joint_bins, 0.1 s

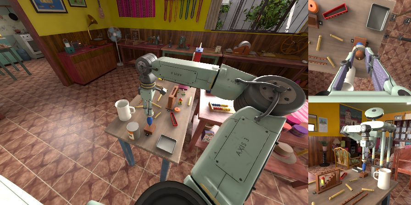R joints 33 115 -79 112 -63 90 162, 603 202 191, 0 0 -100, -99 -16 0, 30. Torso joints 536. Base. Camera 235 31 584, 71 27 -65, 36 -93 0

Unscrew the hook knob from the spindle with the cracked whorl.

127 124 130 128 125 131 120 22 129 128 128 128
